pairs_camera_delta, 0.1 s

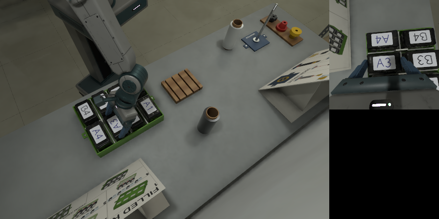R -179 50 708, -41 62 67, -55 -75 36, 95. Camera 741, 3 -45 -89

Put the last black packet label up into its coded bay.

position x=+0 y=+3 z=+6 rotation rx=-0.1 ry=+0.1 rz=+0.0 grip=-12
